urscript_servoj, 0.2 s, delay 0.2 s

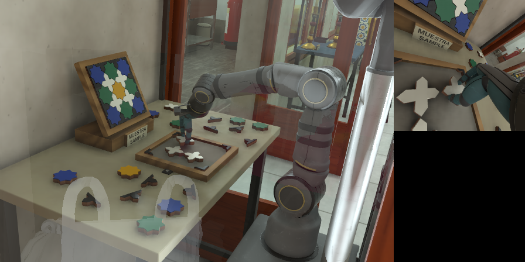R joints 8 -8 -1 118 -31 42 53, 440 -113 40, 0 0 -100, 72 -70 0, 15, tips 12 19 104, 12 57 105, 6 38 52. Torso joints 338. Base. Camera -79 933 533, 39 -84 -37, -89 -45 8
servoj([0.1405, -0.1460, -0.0224, 2.0669, -0.5339, 0.7412, 0.9221])
rq_move(207)
set_thumb([0.012, 0.019, 0.104])
set_index([0.012, 0.057, 0.105])
set_middle([0.006, 0.038, 0.052])
set_torso([0.338])
set_base([0.000, 0.000, 0.0000])

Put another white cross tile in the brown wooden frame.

servoj([0.1446, -0.1336, -0.0189, 2.0953, -0.5534, 0.7050, 0.9505])
rq_move(255)
set_thumb([0.013, 0.031, 0.101])
set_index([0.014, 0.045, 0.102])
set_base([0.000, 0.000, 0.0002])
